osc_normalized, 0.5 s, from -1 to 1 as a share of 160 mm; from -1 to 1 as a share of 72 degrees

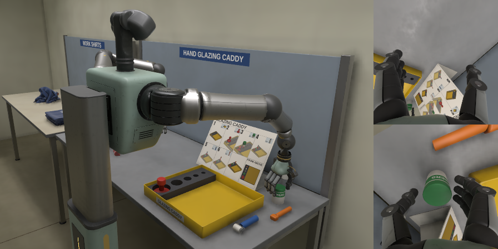R 648 -302 66, 2 4 -100, -96 27 -1, 75, tips 0 -47 145, 23 46 146, 0 46 146, -23 45 146. L 487 349 238, 17 0 -99, 86 50 15, 126, tips 0 76 145, 23 -74 147, 0 -74 147, -23 -74 147. Base. Camera -500 -1022 772, 61 74 -30, 77 -63 1

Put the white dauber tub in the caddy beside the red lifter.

[-0.005, 0.004, -0.002, 0.000, 0.000, 0.000, 0.10, 0.000, 0.071, 0.001, 0.000, -0.073, 0.000, 0.000, -0.070, 0.000, 0.000, -0.073, 0.000, 0.000, 0.000, 0.000, 0.000, 0.000, 0.000, -1.00, 0.000, 0.000, 0.000, 0.000, 0.000, 0.000, 0.000, 0.000, 0.000, 0.000, 0.000, 0.000, 0.000, 0.000, 0.000]
